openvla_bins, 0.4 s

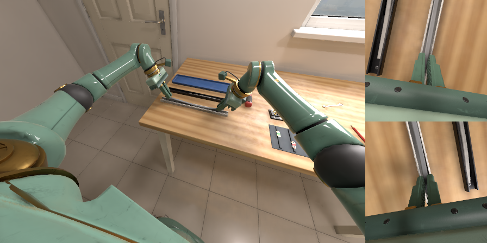R 171 -66 560, -31 38 87, 35 -81 47, 6. L -70 -133 615, 47 67 57, -31 73 -61, 7. Camera 1226, 0 -65 -76

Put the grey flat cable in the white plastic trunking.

129 132 133 129 131 138 0 128 133 134 128 128 124 0
